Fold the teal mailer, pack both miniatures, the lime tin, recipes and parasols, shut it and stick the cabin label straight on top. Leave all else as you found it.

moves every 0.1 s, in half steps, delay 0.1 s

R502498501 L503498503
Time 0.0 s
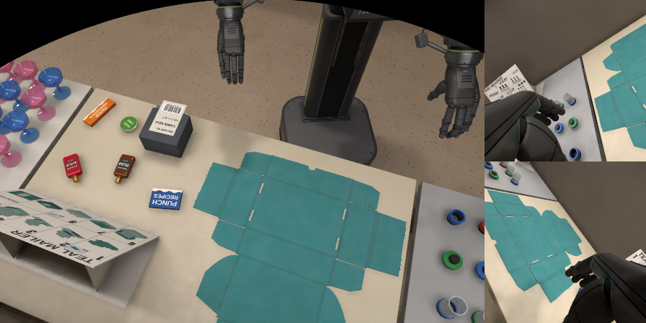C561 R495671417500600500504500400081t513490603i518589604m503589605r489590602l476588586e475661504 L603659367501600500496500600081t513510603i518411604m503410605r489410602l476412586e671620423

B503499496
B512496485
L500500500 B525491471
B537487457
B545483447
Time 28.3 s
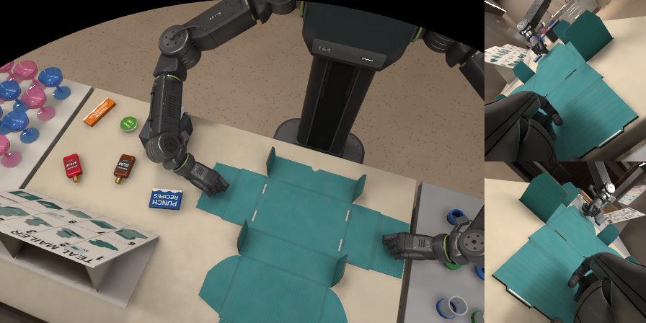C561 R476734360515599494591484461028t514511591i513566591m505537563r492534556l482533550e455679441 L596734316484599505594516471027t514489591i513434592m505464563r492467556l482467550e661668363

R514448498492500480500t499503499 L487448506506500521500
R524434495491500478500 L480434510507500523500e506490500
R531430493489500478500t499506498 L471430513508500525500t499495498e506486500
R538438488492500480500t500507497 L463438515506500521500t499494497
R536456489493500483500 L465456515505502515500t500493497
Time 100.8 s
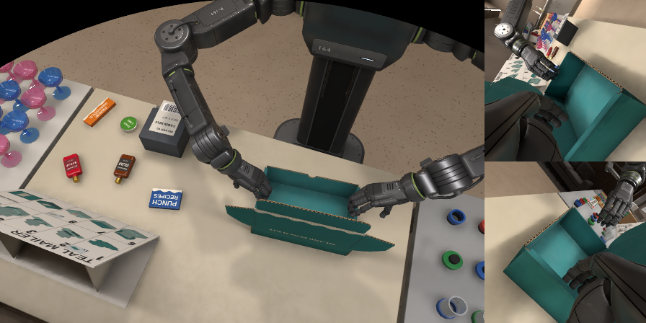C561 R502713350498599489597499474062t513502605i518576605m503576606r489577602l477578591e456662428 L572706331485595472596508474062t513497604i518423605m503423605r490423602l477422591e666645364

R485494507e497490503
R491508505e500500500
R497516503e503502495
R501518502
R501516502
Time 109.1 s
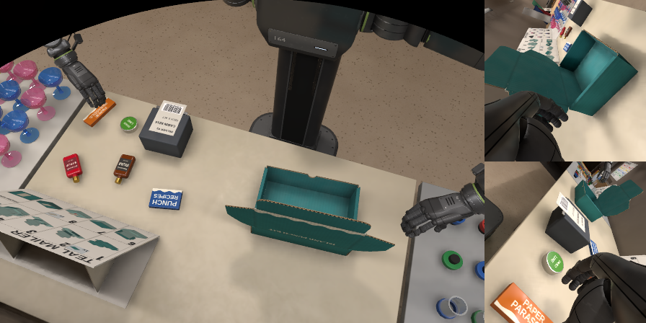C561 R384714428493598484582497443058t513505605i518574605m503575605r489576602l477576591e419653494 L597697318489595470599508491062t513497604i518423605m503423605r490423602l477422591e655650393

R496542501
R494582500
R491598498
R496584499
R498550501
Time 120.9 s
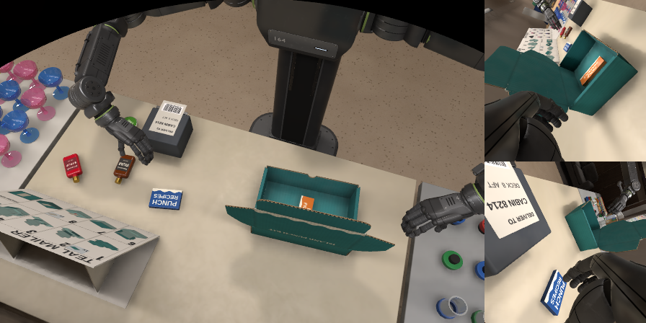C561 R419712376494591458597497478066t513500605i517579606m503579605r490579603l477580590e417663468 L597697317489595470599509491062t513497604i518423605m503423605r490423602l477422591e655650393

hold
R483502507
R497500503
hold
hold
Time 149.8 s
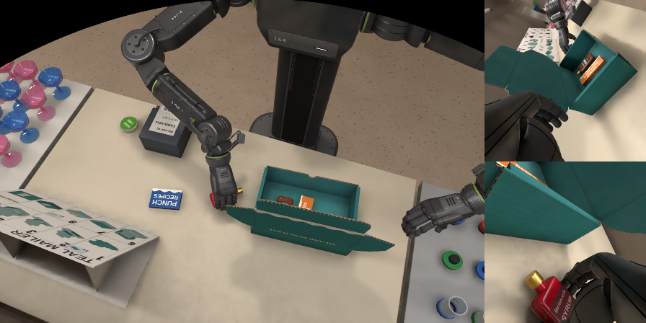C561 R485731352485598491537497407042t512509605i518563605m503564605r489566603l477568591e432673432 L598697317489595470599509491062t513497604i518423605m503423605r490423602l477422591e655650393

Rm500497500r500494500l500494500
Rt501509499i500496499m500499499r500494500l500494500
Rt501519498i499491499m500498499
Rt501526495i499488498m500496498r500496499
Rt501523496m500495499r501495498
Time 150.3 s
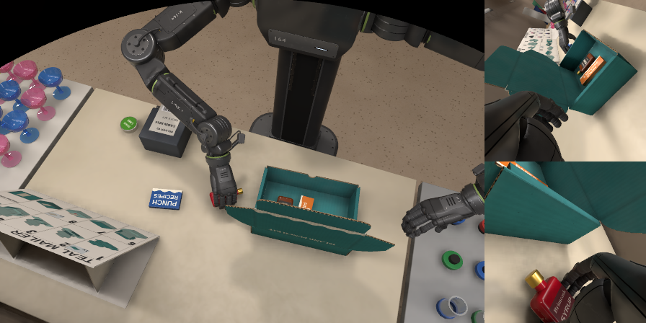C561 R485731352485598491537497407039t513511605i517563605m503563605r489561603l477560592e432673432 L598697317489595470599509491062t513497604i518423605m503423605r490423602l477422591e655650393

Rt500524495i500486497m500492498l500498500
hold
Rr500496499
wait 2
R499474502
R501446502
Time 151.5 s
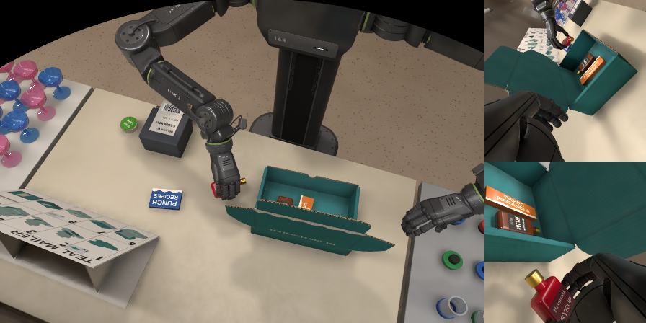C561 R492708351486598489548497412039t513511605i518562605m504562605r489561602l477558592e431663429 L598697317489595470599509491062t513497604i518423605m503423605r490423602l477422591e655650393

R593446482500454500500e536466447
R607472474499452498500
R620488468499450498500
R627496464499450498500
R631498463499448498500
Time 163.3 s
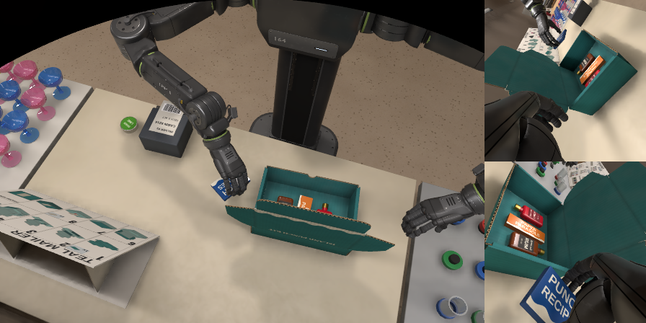C561 R494704350489598485571497429051t513507605i518570606m504571605r490567602l477567592e433658426 L598697317489595470599508491062t513497604i518423605m503423605r490423602l477422591e655650393

R600496478500452500500
R597498475500452500500
R595500476499450498500
R585506478499450498500
R571518481499454498500
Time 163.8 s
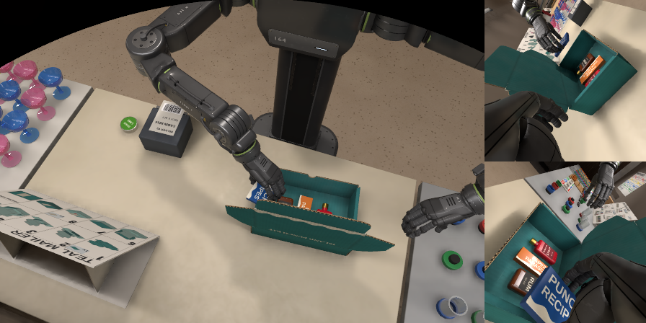C561 R515703345495599484591497458051t513507605i518570606m504571605r490567602l477567592e445659413 L598697317489595470599509491062t513497604i518423605m503423605r490423602l477422591e655650393

R558548485498466499500
R545582489
R528594496e534548488
R513588500
R503572503
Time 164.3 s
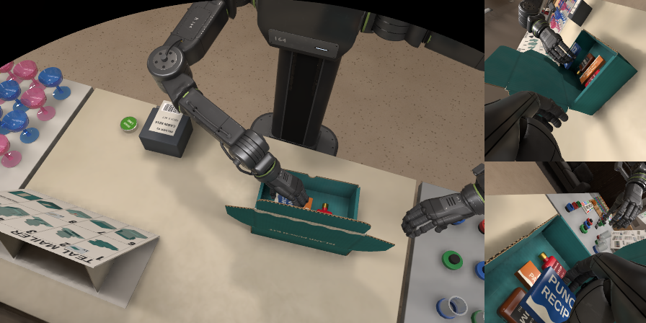C561 R526716342499598483597497475051t513507605i518570606m504571605r490567602l477567592e454668409 L598697317489595470599509491062t513497604i518423605m503423605r490423602l477422591e655650393

R499556502t500518498i499490499m500494499r500498500
R499534502t500506500i500497500m500498500r500499500
R499518502500500500500t500499500i500501500m500501500r500501500l500501500
Rt500499500i500501500m500501500r500502500l500502500
Rt500498500i500502500m500502500r500503500l500503500
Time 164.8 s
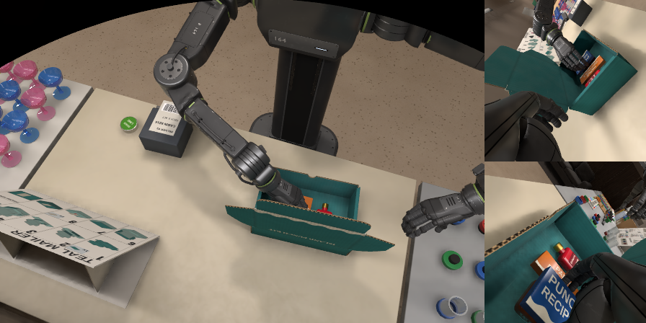C561 R526725342499598482597497475054t513505605i518572606m504572605r490567602l477568592e456672409 L598697317489595470599509491062t513497604i518423605m503423605r490423602l477422591e655650393

Rt500498500i500502500m500502500r500504500l500503500
Rt500496500i500505500m500504500r500508500l500506500
Rt500497500i500504500r500510500l500506500
Rr500507500
Rr500503500l500503499
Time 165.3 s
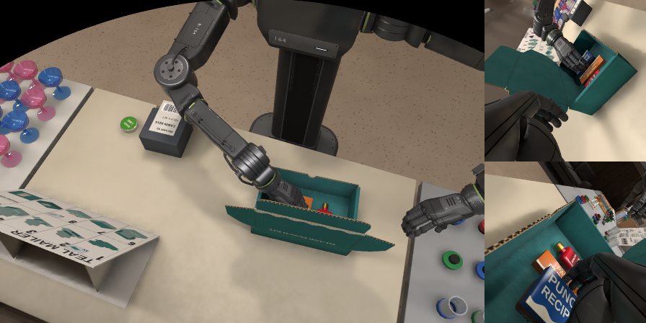C561 R526726342499598482597497475062t513502605i518577606m504576605r490576602l477576592e456672409 L598697317489595470599509491062t513497604i518423605m503423605r490423602l477422591e655650393

Rl500503499
hold
Rt500501500
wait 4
R499496504
hold
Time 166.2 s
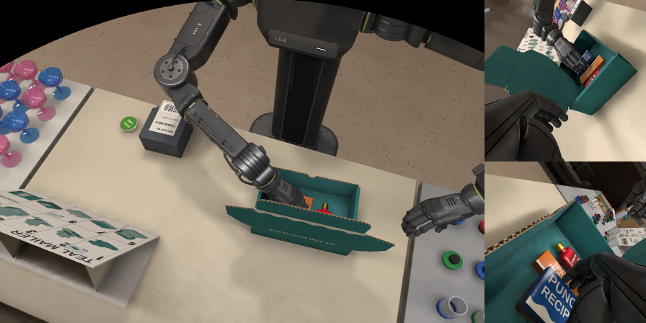C561 R526725342499598482597497475062t513502605i518577606m504576605r490578602l477578590e456672409 L598697317489595470599509491062t513497604i518423605m503423605r490423602l477422591e655650393

hold
R499498502
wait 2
R499474502
R499444502
R493408506
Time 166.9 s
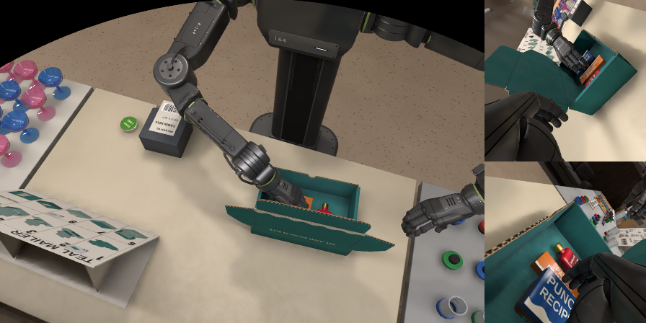C561 R526720342499598482597497475062t513502605i518577606m504576605r490578602l477578590e455671409 L598697317489595470599509491062t513497604i518423605m503423605r490423602l477422591e655650393

R485388513t500497500i500503500m500504500r500503500l500503499e475440501
R453400533t500493500i500507500m500507500r500506500l500505498
R422426553500502500500r500506500
R394458570500504500500
R379478578
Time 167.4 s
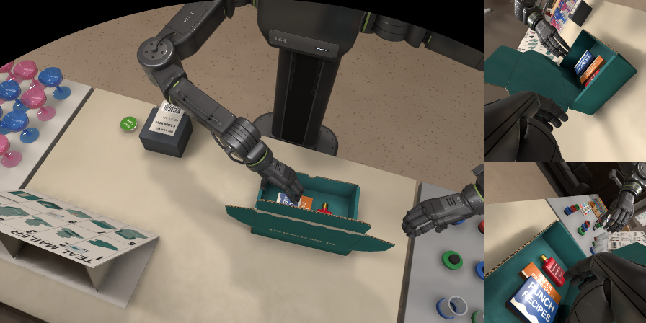C561 R516705348499598482597496474076t512495605i518584605m504583605r490584602l477583588e443662416 L598697317489595470599509491062t513497604i518423605m503423605r490423602l477422591e655650393

R374490582502504499500e405492602
R375494584502504499500
R375496586502504501500
R375496586502504501500
R375496584502504501500
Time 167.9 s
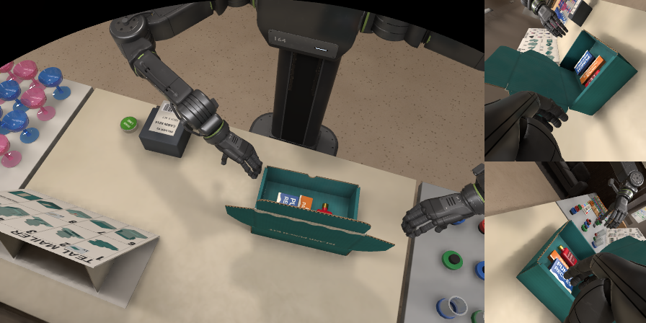C561 R491703365498598481596496471076t513495605i518584605m504583605r490584602l477583588e426660438 L598697317489595470599509491062t513497604i518423605m503423605r490423602l477422591e655650393

R375496584502504499500
R375496584502504499500e461486620
R373496584502504499500
R375496584502504501500
R375496584502504501500
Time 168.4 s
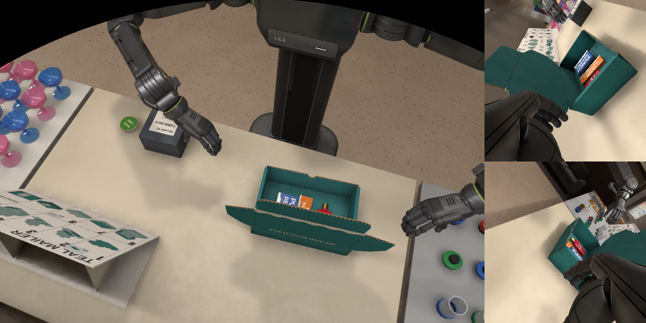C561 R465702381498598482595496468076t513495605i518584605m504583605r490584602l477583588e417658463 L598697317489595470599509491062t513497604i518423605m503423605r490423602l477422591e655650393

R375496586502504501500
R375496584502504499500
R375496584500504500500
R375496584501504502500
R375496584501504502500
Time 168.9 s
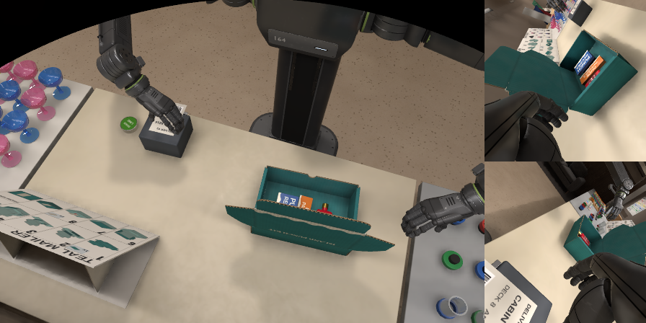C561 R440701398497598482594496466076t513495605i518584605m504583605r490584602l477583588e417655485 L597697317489595470599509491062t513497604i518423605m503423605r490423602l477422591e655650393

R375498584502506501500
R376510581
R381530576502506501500
R393564560501508502500
R412588541501510502500
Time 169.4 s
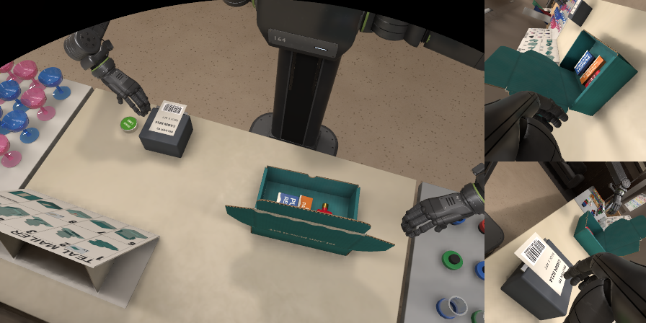C561 R416705413497598482592496462076t513495605i518584605m504583605r490584602l477583588e420652495 L597697318489595470599509491062t513497604i518423605m503423605r490423602l477422591e655650393

R443576526
hold
R490518507
hold
hold
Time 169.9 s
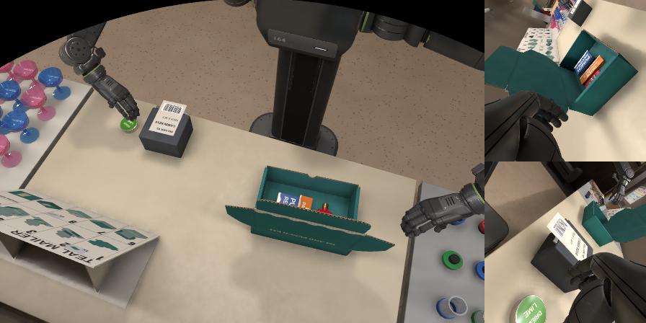C561 R408714416495598483591497459076t513495605i518584606m504583605r490584602l477583588e419653494 L597697317489595470599508491062t513497604i518423605m503423605r490423602l477422591e655650393

hold
hold
hold
R502500501
hold
R502500499
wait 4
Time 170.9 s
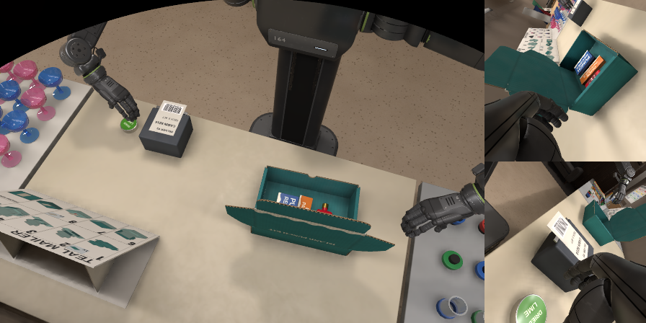C561 R409715415495598483591497459076t513495605i518584606m504583605r490584602l477583588e419653494 L597697317489595470599508491062t513497604i518423605m503423605r490423602l477422591e655650393

R501542502
R501580502
R501598504
R501582504
R501550504
hold
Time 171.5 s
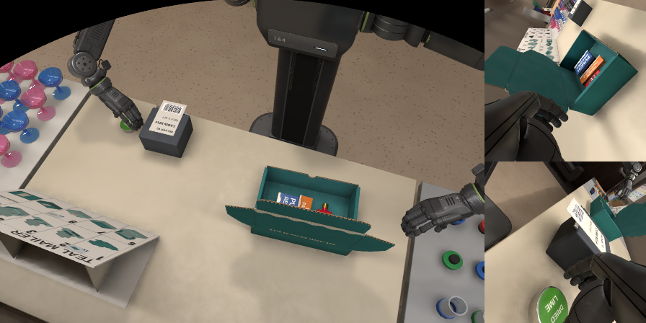C561 R409729415496598483591497459076t513495605i518584606m504583605r490584602l477583588e418657490 L597697317489595470599508491062t513497604i518423605m503423605r490423602l477422591e655650393

hold
Rt500502500i500498500m500498500r500497500l500498501
Rt500505500i500495500m500495500r500495500l500496502
Rr500495500
Rt500504500i500496500m500495500r500495500l500496502
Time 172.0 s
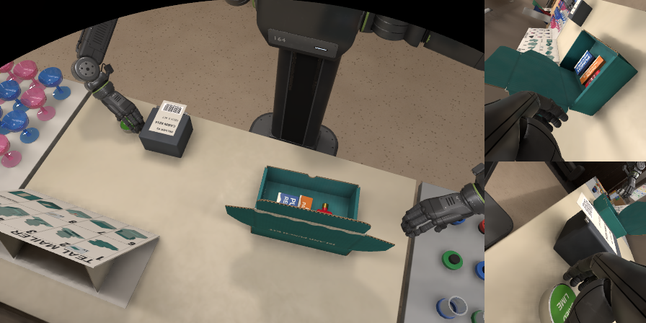C561 R409731416495598483591497459067t513500605i518579606m504579605r490579602l477580590e418657490 L597697317489595470599508491062t513497604i518423605m503423605r490423602l477422591e655650393

Rt500504500i500496500m500495500r500495500l500496502
Rt500504500i500496500m500495500r500495500l500496502
Rt500504500i500496500m500495500r500495500l500496501
Rt500504500i500496500m500495500r500495500l500495501
Rt500504500i500496500m500495500r500495500l500496500
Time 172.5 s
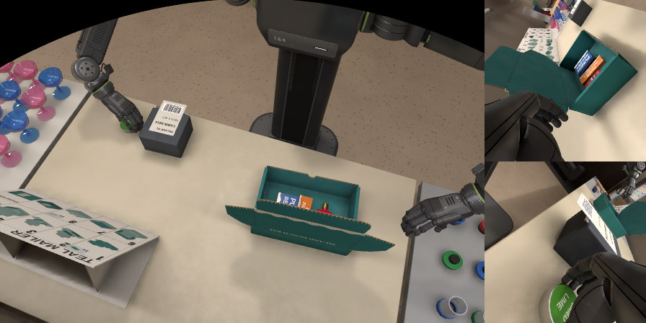C561 R409731416495598483591497459055t513505605i518573606m504571605r490572602l478571593e418657490 L597697317489595470599508491062t513497604i518423605m503423605r490423602l477422591e655650393

Rt500504500i500496500m500495500r500495500l499499499
Rt500504500i500496500m500495500r500495500l499501499
Rt500499500i500496500m499500500r500495500l499502498
Ri500495500r500495500
Ri500495500r500495500
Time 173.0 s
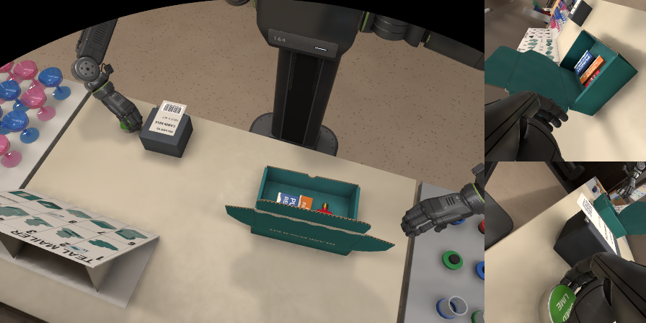C561 R409731416495598483591497459051t513505605i518568606m503570606r490565602l477569592e418657490 L597697317489595470599508491062t513497604i518423605m503423605r490423602l477422591e655650393

Ri500498500r500495500l499498499
Rt500510500i500498500m501497500r500499500l500495500
Rt501519498i499494499m501495499
Rt501525497i499489498m501493499
Rt501522497i499488498r500496499
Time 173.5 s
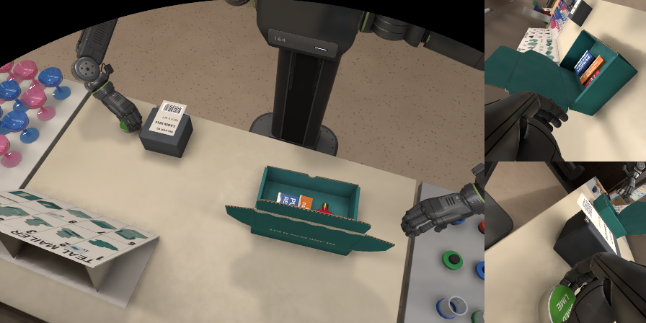C561 R409731416495598483591497459047t513508605i518567606m503569605r490564602l477565592e418657490 L597697317489595470599508491062t513497604i518423605m503423605r490423602l477422591e655650393

Rt500523496i500485497m500490498r500495499l500497500
hold
Rm500491498
Rr501496499
R501486502
R500462500
R502430499
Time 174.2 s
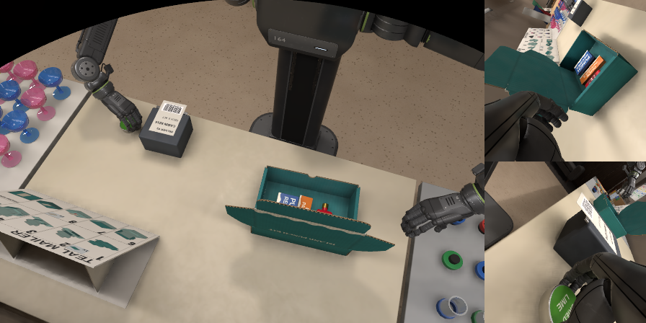C561 R409730416495598483591497459046t513508605i518565605m503567605r490562602l477562592e419656490 L597697317489595470599508491062t513497604i518423605m503423605r490423602l477422591e655650393

R506398500
R514376498
R524364497
R535364492
R548368486
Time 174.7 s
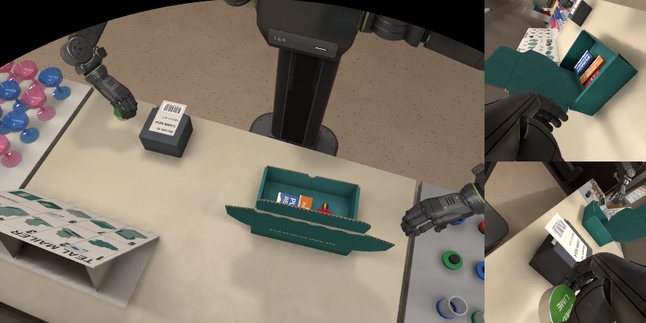C561 R411708415495598482591497459046t514508605i519565605m503567605r490562602l477562592e420651496 L597697318489595470599508491062t513497604i518423605m503423605r490423602l477422591e655650393

R567392473
R590426458
R609462444
R618488435499500498500
R622504432t499524496i499487498
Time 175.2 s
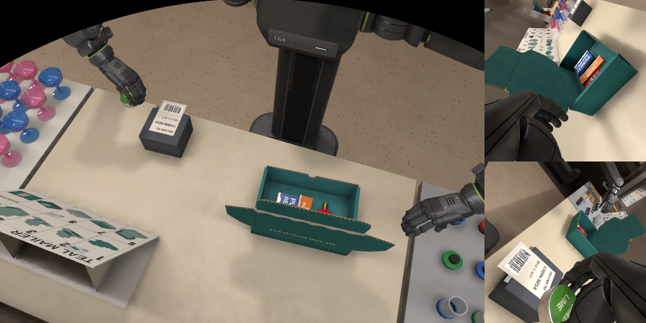C561 R427691407495598483591498459046t514508605i519565605m503567605r490562602l477562592e419651493 L597697318489595470599508491062t513497604i518423605m503423605r490423602l477422591e655650393

R623510431e486514433 Le498500499
R625512431
R625510431e489512414
R625512431e493514402
R625512431
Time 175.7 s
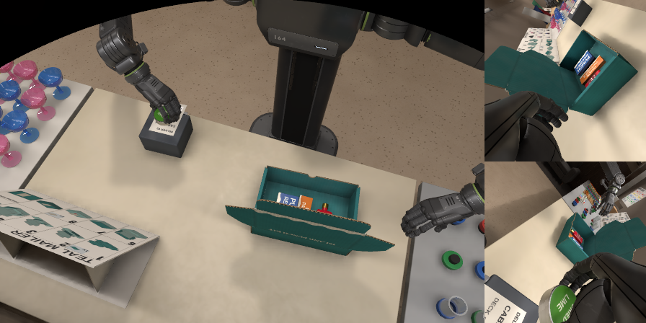C561 R452693393495599484591498459046t513508604i518565605m503567605r490562602l477562592e417654477 L597697317489595470599508491062t513497604i518423605m503423605r490423602l477422591e655650393

R625512431
R625512431
R625512431
R625512431e530512376
R625512431e541508373
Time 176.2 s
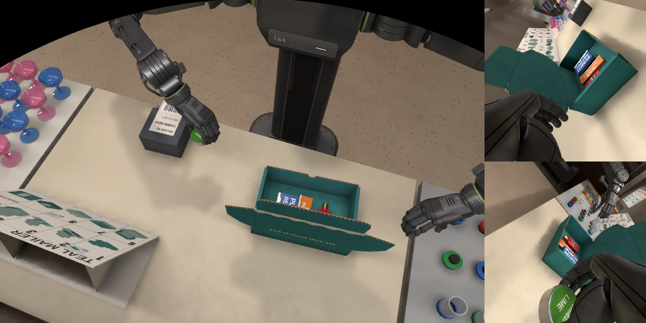C561 R477695378495599484591498459046t513508604i518565605m503567605r490562602l477562592e419658453 L597697317489595470599508491062t513497604i518423605m503423605r490423602l477422591e655650393

R625512431e550508374
R625514431e561508375
R625514431e570508379
R625514431498500499500e578506385
R625512431
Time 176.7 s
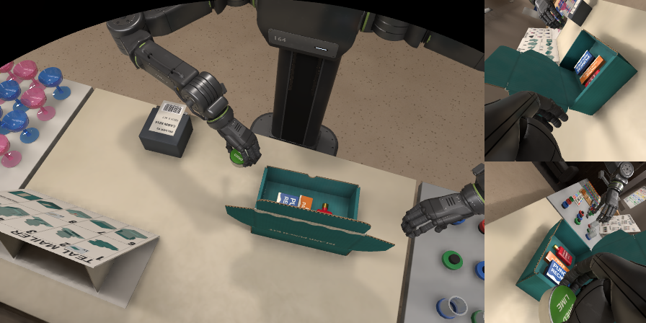C561 R502698363495599484591498459046t513508604i518565605m503567605r490562602l477562592e431659428 L598697317489595470599508491062t513497604i518423605m503423605r490423602l477422591e655650393

R623512431
R623512431
R624514433
R624514433
R622516434e622504428
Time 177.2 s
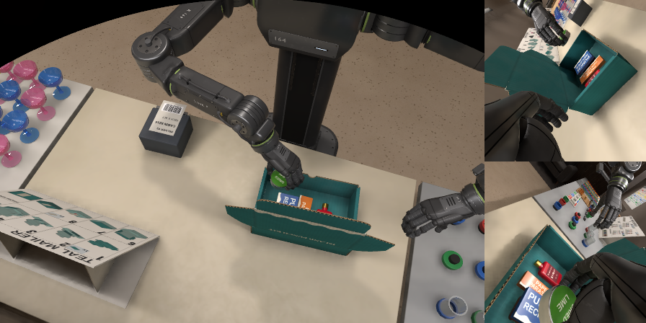C561 R527700349495599484591497459046t513508604i518565605m503567605r490562602l477562592e452660409 L598697317489595470599508491062t513497604i518423605m503423605r490423602l477422591e655650393

R622520432
R607540440
R582572454
R552596472
R525598486
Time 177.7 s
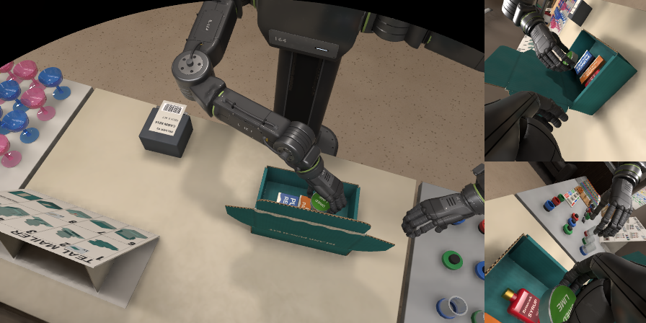C561 R549708336495599484591498459046t513508604i518565605m503567605r490562602l477562592e474665400 L598697317489595470599509491062t513497604i518423605m503423605r490423602l477422591e655650393

R510586497
R501570502
R499550502t499512499i499494499m501496499r500498500e508522506
R499528502t500501500i500499500m500499500r500499500
R499510502t500499500i500501500m500501500r500501500l500501500
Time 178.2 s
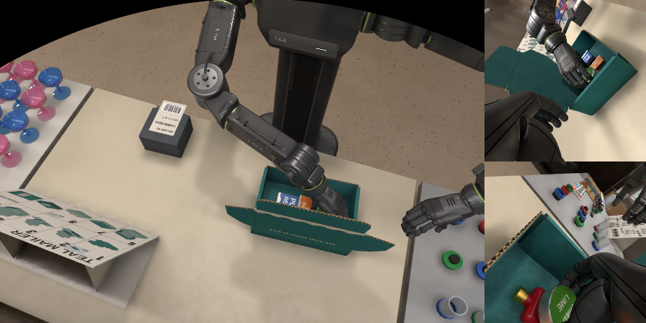C561 R551724335496598483591497459047t513507604i518565605m503567605r490563602l477562592e477672401 L598697317489595470599509491062t513497604i518423605m503423605r490423602l477422591e655650393

Rt500499500i500502500m500502500r500502500l500502500
Rt500499500i500503500m500503500r500503500l500503500
Rt500498500i500503500m500503500r500503500l500504500
Rt500495500i500508500m500506500r500511500l500511500
Rt500497500
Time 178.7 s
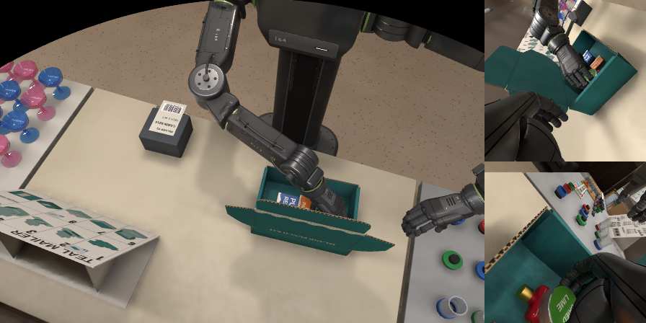C561 R551725335496598483591497459053t513504604i518569605m503571605r489566602l477566592e477672401 L598697317489595470599509491062t513497604i518423605m503423605r490423602l477422591e655650393

Rt500499500i499505500
Rt500501500r500503500l500503499
Rl500503499
Rt500501500r500501500
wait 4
R497498505
hold
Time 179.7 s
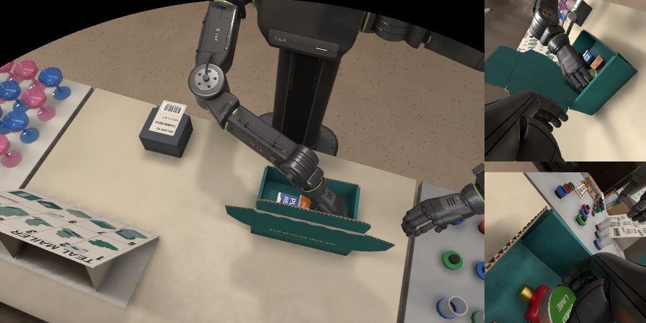C561 R551725335496598483591497459060t513503604i518575605m503575605r489576602l477578591e477672401 L598697317489595470599509491062t513497604i518423605m503423605r490423602l477422591e655650393

hold
hold
hold
R499472502
R499444502
R493408504
